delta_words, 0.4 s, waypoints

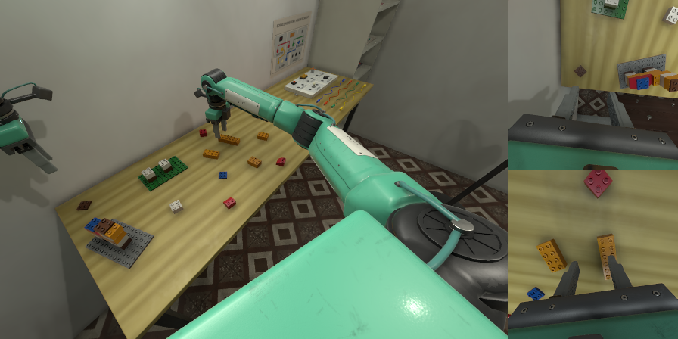R -140 479 659, -2 100 2, 37 -1 93, 48. L -517 335 332, 0 100 0, 73 0 -68, 48. Base. Camera 548, 0 74 68, 100 0 0

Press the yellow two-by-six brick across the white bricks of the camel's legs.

R right 27 down 3 away 22 tipnear 1 ccw 2 tipright 1 L right 0 B500500500
